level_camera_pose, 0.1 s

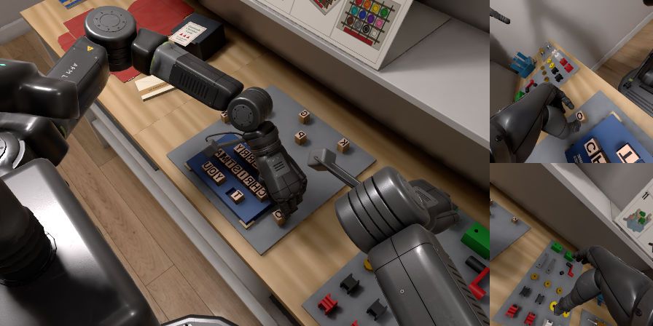R 167 580 300, 0 100 0, 78 0 63, 96, tips 15 -12 123, 21 106 124, 4 106 125, -13 107 122, -28 104 102. L -12 768 466, 0 100 0, -51 0 86, 14, tips 15 -26 124, 15 -67 125, 7 -44 74, -10 -40 66, -21 -39 59. Base. Camera 1612, -9 79 61, 99 11 0
R542645325500600500578500563096t500500500i500500500m500500500r500500500l500500500 L497692366500600500449500586014t500500500i500500500m500500500r500500500l500500500 B500500500

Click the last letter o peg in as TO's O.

L497693367500600500449500586014
